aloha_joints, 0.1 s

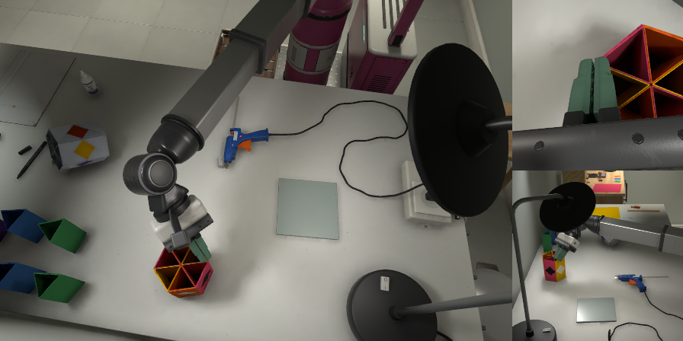R joints -73 94 253 243 41 -75 112, 154 1077 869, -52 49 -70, 69 73 0, 1. Camera 42 1204 1485, 5 -46 -89, -99 -15 3
[-1.268, 1.648, 0.253, 0.243, 0.721, -1.312, 1.958, 0.01]

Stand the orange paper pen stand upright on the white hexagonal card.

[-1.268, 1.646, 0.253, 0.243, 0.721, -1.311, 1.958, 0.17]
